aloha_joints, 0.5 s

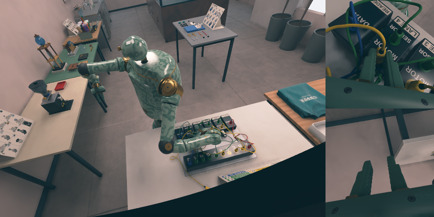R joints 110 16 130 104 -59 -115 38, 347 -405 151, 28 71 -65, -93 37 1, 26. L joints 60 25 134 115 -46 -132 -18, 19 373 68, 3 -75 -66, -100 -5 1, 14. Torso joints 379. Base. Camera 467 736 985, -37 -57 -73, -75 65 -13
[1.040, 0.443, 2.337, 2.015, -0.803, -2.303, -0.313, 0.13, 1.914, 0.288, 2.265, 1.807, -1.024, -2.013, 0.664, 0.23, 0.379, 0.000, 0.000, 0.000]

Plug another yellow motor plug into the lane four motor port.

[1.045, 0.441, 2.328, 2.024, -0.804, -2.301, -0.313, 0.23, 1.914, 0.288, 2.265, 1.807, -1.024, -2.013, 0.664, 0.23, 0.379, 0.000, 0.000, 0.000]
